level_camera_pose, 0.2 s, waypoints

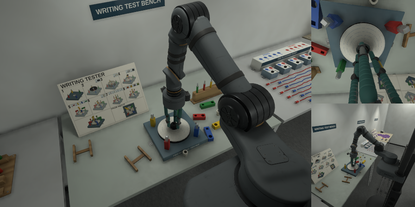R 45 702 637, 0 100 0, -30 0 -95, 38. Base. Camera 786, -4 66 75, 100 7 0
R511676409500600500470500405038 B500500500

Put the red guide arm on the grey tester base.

R512669410500600500473500404065
